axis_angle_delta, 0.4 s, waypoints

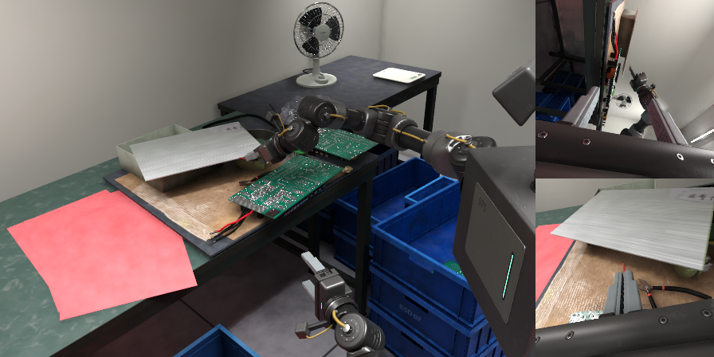R 611 -595 124, 74 -45 -49, -52 -86 0, 2. L 464 -122 66, 41 -91 1, 0 0 100, 70. Camera 497 721 772, 4 -87 -48, -100 -2 -6

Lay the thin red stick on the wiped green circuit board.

right position: -9.9 1.9 -2.8; rotation: 0.54 0.82 -0.20 0.7; gripper: 0.0
left position: 0.0 0.0 0.0
